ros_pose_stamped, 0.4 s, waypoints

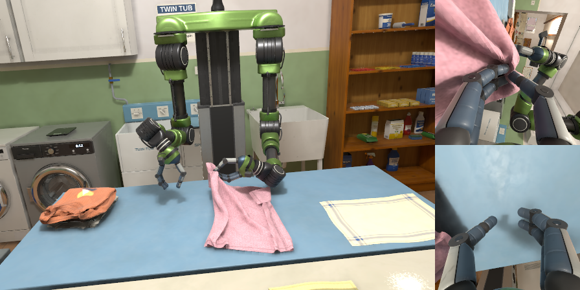R 405 -255 942, 15 0 -99, -22 -98 -4, 35, tips 0 -27 146, 12 25 147, -12 26 147. L 387 -69 969, 0 -99 -14, 0 -14 99, 0, tips 0 8 145, 12 -6 145, -12 -4 146. Base. Camera 1541 -138 1458, -95 6 -31, 8 99 -6
right_pose: {position: {x: 0.4046, y: -0.2552, z: 0.9417}, orientation: {x: -0.991, y: 0.111, z: -0.073, w: 0.010}}
right_gripper: {position: 0.0350}
right_thumb: {thumb_x: 0.0000, thumb_y: -0.0266, thumb_z: 0.1455}
right_index: {index_x: 0.0115, index_y: 0.0254, index_z: 0.1466}
right_middle: {middle_x: -0.0115, middle_y: 0.0256, middle_z: 0.1467}
left_pose: {position: {x: 0.3874, y: -0.0686, z: 0.9694}, orientation: {x: 0.756, y: -0.001, z: 0.002, w: 0.655}}
left_gripper: {position: 0.0000}
left_thumb: {thumb_x: 0.0000, thumb_y: 0.0084, thumb_z: 0.1451}
left_index: {index_x: 0.0115, index_y: -0.0058, index_z: 0.1455}
left_middle: {middle_x: -0.0115, middle_y: -0.0045, middle_z: 0.1461}
base: {forward: 0.0000, left: 0.0000, turn_left: 0.000}

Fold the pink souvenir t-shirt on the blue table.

right_pose: {position: {x: 0.4042, y: -0.2544, z: 0.9421}, orientation: {x: -0.991, y: 0.111, z: -0.073, w: 0.010}}
right_gripper: {position: 0.0349}
right_index: {index_x: 0.0115, index_y: 0.0253, index_z: 0.1467}
right_middle: {middle_x: -0.0115, middle_y: 0.0255, middle_z: 0.1467}
left_pose: {position: {x: 0.3866, y: -0.0775, z: 0.9654}, orientation: {x: 0.753, y: -0.001, z: 0.002, w: 0.658}}
left_thumb: {thumb_x: 0.0000, thumb_y: -0.0184, thumb_z: 0.1290}
left_index: {index_x: 0.0115, index_y: 0.0133, index_z: 0.1356}
left_middle: {middle_x: -0.0115, middle_y: 0.0155, middle_z: 0.1353}
base: {forward: 0.0004, left: 0.0002, turn_left: 0.000}
